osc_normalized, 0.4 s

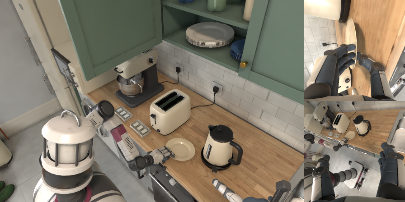R 380 -316 1448, 48 58 -66, 47 -81 -37, 126, tips 0 -75 145, 23 74 147, 0 74 147, -23 74 147. L 567 167 952, 89 -9 -45, -44 5 -89, 0, tips 0 10 145, 23 -6 145, 0 -5 145, -23 -6 146. Camera 51 -397 2045, 45 60 -66, 75 -65 -8

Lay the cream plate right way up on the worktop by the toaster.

[0.000, 0.000, 0.000, 0.000, 0.000, 0.000, -1.00, 0.000, 0.000, 0.000, 0.000, 0.000, 0.000, 0.000, 0.000, 0.000, 0.000, 0.000, 0.000, -0.010, 0.003, -0.082, 0.042, 0.299, 0.001, 1.00, 0.000, -0.004, -0.007, 0.000, 0.000, 0.000, 0.000, -0.006, 0.002, 0.000, -0.009, 0.005]
